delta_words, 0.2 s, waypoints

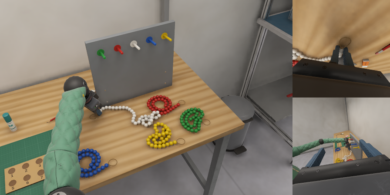R 386 331 935, -95 7 -30, -30 -3 95, 110. L -247 844 813, 22 94 26, -77 0 64, 14. Camera 859, -2 68 73, 100 3 0

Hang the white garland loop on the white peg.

R right 0 tipaway 0 L left 1 up 17 near 9 close 14
